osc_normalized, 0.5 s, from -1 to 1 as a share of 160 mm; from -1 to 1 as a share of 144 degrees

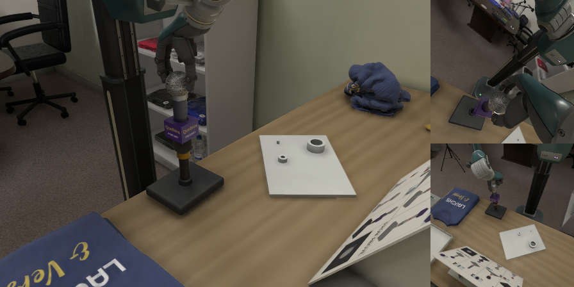R 426 -266 278, 0 0 -100, -98 21 0, 57, tips 15 10 124, 24 83 125, 6 83 126, -10 41 63, -22 40 56. Camera 884 -742 519, -53 68 -51, 80 60 -1

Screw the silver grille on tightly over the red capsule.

[-0.001, -0.010, 0.000, 0.002, 0.000, 0.437, -0.19, 0.000, 0.000, 0.000, 0.000, 0.000, 0.000, 0.000, 0.000, 0.000, 0.001, -0.005, 0.015, -0.002, 0.000, 0.018]
